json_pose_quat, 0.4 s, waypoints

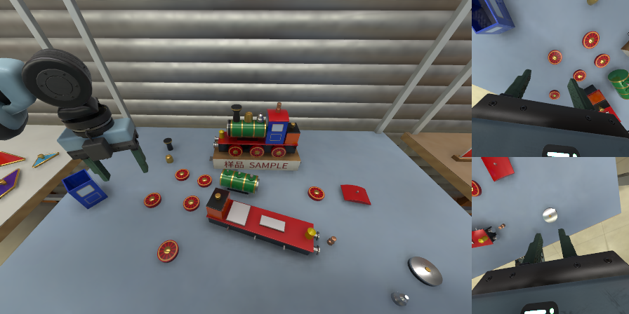R 342 -418 179, 0 1 -100, -26 -97 -1, 32. L 478 275 152, 0 -1 -100, 34 -94 1, 74. Base. Camera 223 3 448, 73 3 -69, 4 -100 0
{"right": {"position": [0.342, -0.418, 0.179], "rotation": [0.004, -0.991, 0.132, -0.002], "gripper": 0.032}, "left": {"position": [0.478, 0.275, 0.152], "rotation": [0.003, 0.985, 0.175, -0.001], "gripper": 0.074}, "base": [0.000, 0.000, 0.000]}

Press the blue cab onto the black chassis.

{"right": {"rotation": [0.004, -0.991, 0.132, -0.001]}, "left": {"position": [0.498, 0.429, 0.144], "rotation": [-0.001, 0.921, 0.388, -0.002]}}
